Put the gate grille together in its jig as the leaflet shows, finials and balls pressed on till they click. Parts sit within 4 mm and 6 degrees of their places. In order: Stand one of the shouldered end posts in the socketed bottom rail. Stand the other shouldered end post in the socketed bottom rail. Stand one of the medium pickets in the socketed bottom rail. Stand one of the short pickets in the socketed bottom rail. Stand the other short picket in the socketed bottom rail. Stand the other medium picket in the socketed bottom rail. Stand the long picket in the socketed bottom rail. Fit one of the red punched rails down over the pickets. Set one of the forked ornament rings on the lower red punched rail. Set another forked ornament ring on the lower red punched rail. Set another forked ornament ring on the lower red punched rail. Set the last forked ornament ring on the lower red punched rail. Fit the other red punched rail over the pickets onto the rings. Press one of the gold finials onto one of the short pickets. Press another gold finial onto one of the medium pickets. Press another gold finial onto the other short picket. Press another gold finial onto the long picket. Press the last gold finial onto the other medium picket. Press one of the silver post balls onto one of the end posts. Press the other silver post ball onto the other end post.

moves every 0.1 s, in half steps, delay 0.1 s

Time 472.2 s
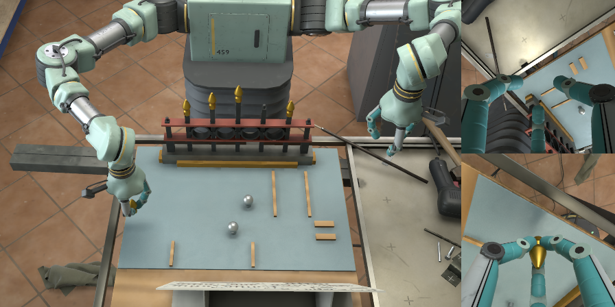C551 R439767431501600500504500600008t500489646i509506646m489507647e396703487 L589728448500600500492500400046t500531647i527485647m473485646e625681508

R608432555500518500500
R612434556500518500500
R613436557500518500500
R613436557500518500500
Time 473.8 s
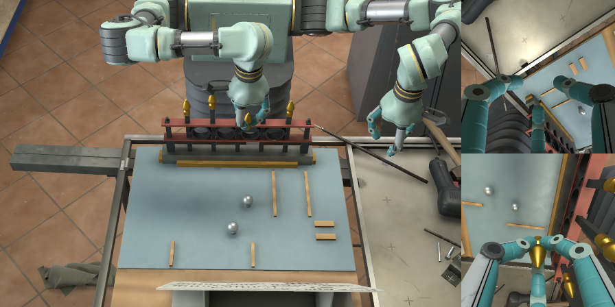C551 R511727466500600500542500591008t500489646i509505646m489507647e444678478 L589728448500600500492500400046t500531647i527485647m473485646e625681507

R542480595500516500500
R520496590500514500500
R506508572
R499510545501506499500
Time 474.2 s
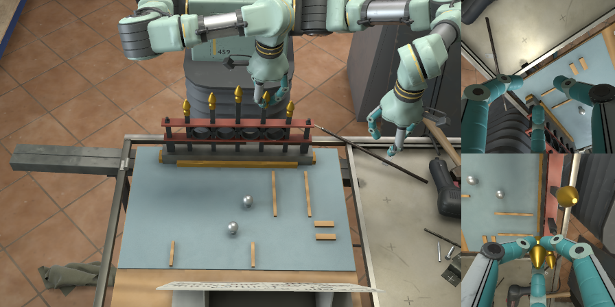C551 R519724480499600499549501587008t500489646i509505646m489507647e450677479 L589728448500600500492500400046t500531647i527485647m473485646e625681507

hold
R499502510
hold
hold
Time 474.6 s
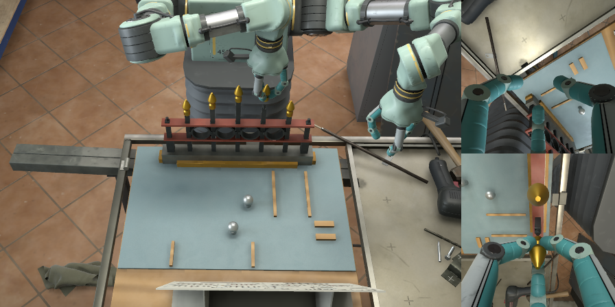C551 R519725483500600500551500586008t500489646i509505646m489507647e450678478 L589728448500600500492500400046t500531647i527485647m473485646e625681507

hold
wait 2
R496498502
R494500503
hold
